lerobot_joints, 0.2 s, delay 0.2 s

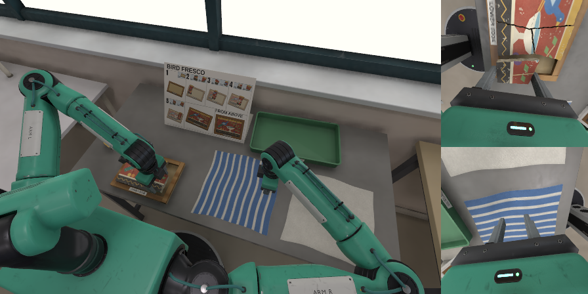R joints 90 73 -80 128 96 -98 -35, 431 -338 106, 0 -1 -100, -100 -2 0, 41. L joints 113 27 -106 137 100 -72 9, 337 71 74, 1 0 -100, 99 -11 1, 77. Torso joints 498. Base. Camera 95 -302 838, 51 21 -84, 32 -95 -4
{"right_j1.pos": 90.1, "right_j2.pos": 73.1, "right_j3.pos": -79.7, "right_j4.pos": 128.4, "right_j5.pos": 96.2, "right_j6.pos": -98.4, "right_j7.pos": -35.4, "right_grip.pos": 37, "left_j1.pos": 113.3, "left_j2.pos": 27.3, "left_j3.pos": -106.5, "left_j4.pos": 137.3, "left_j5.pos": 100.1, "left_j6.pos": -71.5, "left_j7.pos": 9.1, "left_grip.pos": 70, "t1.pos": 497.7, "forward.pos": 0.0, "left.pos": 0.0, "turn_left.pos": 0.0}

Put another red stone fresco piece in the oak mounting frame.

{"right_j1.pos": 90.1, "right_j2.pos": 73.0, "right_j3.pos": -79.7, "right_j4.pos": 128.4, "right_j5.pos": 96.2, "right_j6.pos": -98.4, "right_j7.pos": -35.4, "right_grip.pos": 38, "left_j1.pos": 112.1, "left_j2.pos": 26.8, "left_j3.pos": -107.6, "left_j4.pos": 137.5, "left_j5.pos": 98.0, "left_j6.pos": -70.9, "left_j7.pos": 10.1, "left_grip.pos": 66, "t1.pos": 497.8, "forward.pos": 0.0, "left.pos": 0.1, "turn_left.pos": 0.0}
